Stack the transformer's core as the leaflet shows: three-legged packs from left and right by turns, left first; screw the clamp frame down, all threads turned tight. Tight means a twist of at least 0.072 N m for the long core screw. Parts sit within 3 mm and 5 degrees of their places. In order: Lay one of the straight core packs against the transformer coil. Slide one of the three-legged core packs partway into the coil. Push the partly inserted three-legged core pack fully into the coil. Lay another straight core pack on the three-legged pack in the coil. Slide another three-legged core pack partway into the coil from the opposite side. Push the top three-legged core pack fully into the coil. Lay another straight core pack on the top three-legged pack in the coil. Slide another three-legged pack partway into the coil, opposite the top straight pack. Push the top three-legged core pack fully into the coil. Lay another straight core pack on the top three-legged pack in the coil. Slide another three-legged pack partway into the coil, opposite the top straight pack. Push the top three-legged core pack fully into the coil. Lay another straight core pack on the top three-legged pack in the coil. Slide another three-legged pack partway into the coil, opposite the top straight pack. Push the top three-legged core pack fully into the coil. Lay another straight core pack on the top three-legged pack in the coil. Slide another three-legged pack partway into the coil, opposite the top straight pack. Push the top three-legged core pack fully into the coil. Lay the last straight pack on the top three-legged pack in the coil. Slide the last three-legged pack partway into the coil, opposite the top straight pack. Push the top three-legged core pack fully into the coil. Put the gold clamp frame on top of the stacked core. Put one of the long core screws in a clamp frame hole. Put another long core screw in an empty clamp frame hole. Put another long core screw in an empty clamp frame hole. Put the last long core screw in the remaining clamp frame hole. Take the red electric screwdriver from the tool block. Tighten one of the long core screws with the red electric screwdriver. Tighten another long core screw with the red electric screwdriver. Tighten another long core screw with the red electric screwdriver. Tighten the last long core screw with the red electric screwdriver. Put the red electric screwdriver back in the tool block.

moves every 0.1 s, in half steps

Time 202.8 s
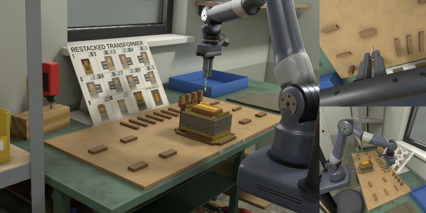C516 R553587651500600500435500424008e588500582

R502486394
R500488395498500501500
R500488395
R499488396
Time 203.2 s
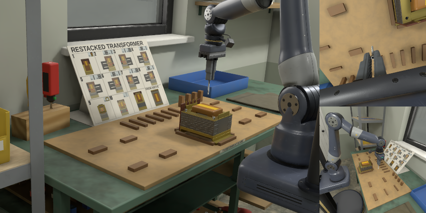C516 R553584628499600500435499424008e594492564

R494488397
R483490399497500500500
R471494407
R462498433
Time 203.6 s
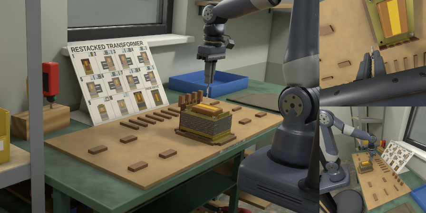C516 R548583607499600499435499424008e599488551

R461500463
R474502485
hold
hold
